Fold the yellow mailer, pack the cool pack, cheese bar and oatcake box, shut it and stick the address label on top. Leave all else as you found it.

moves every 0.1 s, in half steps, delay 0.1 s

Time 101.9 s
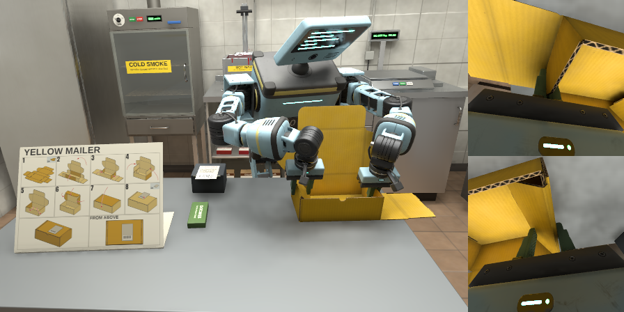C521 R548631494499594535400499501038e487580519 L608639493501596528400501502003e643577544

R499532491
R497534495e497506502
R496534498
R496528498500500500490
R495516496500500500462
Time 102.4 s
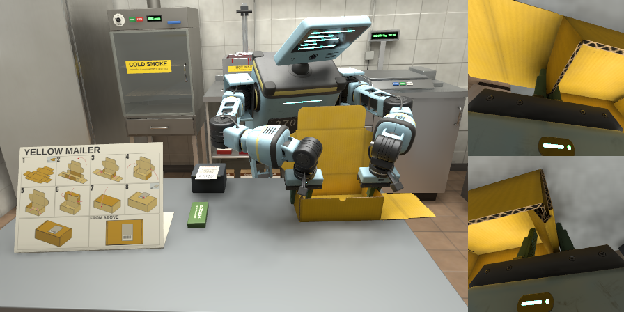C521 R548638493499594534400499500035e487582520 L608639493501596528400501502003e643577544

R490512499
R497508499
R503506501
R498502501
R496500501
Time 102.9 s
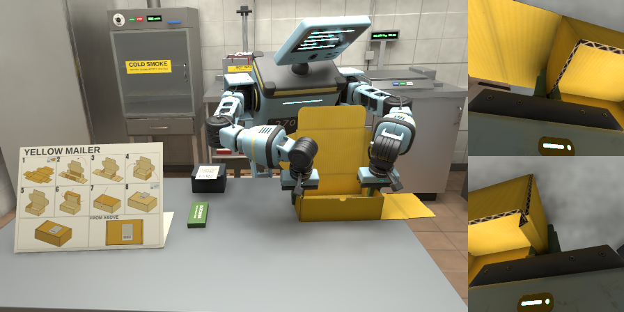C521 R545638492500594533400499501008e484582520 L608639493501596528400501502003e643577544

R496498501
hold
hold
hold
R496512501
R496520501
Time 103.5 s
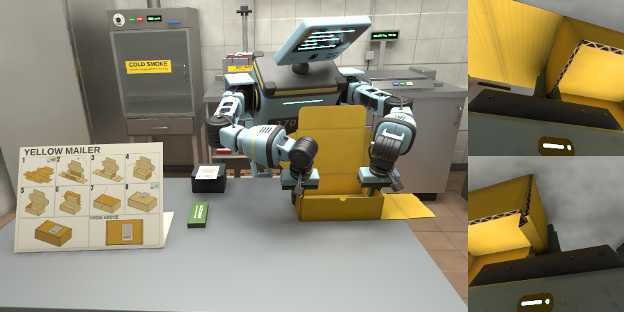C521 R545637492499594533400499501008e483582520 L608639493501596528400500502003e643577544

R495526503504500502500
R494534506
R495544508
R495552510
R495560510
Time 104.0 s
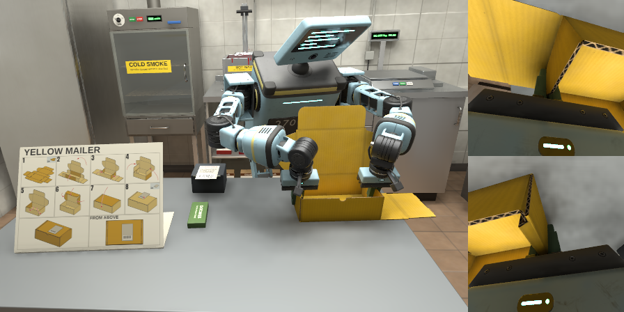C521 R545638492500594533400499501008e484583520 L608639493501596528400501502003e643577544

R494566513
R494566513
R501504494502500499500 L501504494500500500500
R501502494503500501500
hold
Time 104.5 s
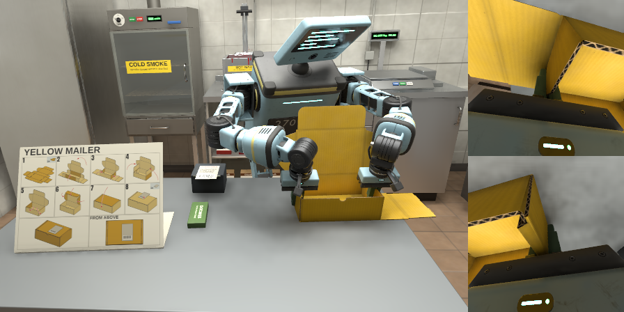C521 R545638492499595532400499501009e484583520 L608639492501596528400501501003e643577544

hold
hold
R497514507504500499510
R496528512504500499506
R495540518
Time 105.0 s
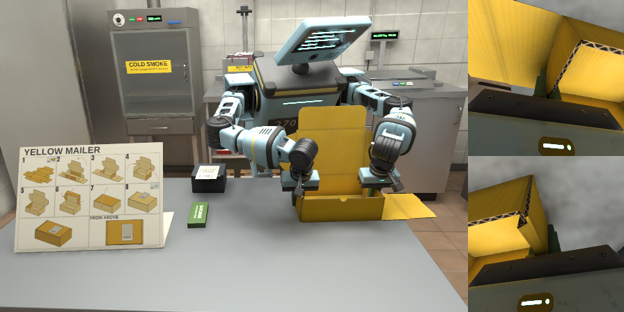C521 R545639492500595532400500501018e483583520 L608639492501596528400501501003e643576544

R493548522508500502500
R493546522511500502500
R490546521
hold
hold
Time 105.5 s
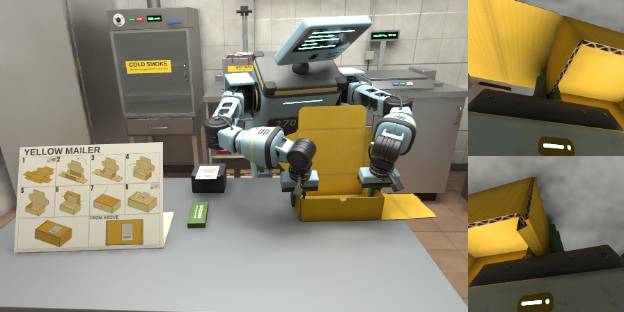C521 R546640492502596529400502501015e482584521 L608639492501596528400501502003e643576544

hold
R492520513
R493500507515500505495
R493494504
R494496502509500503500
R494498502507500503497
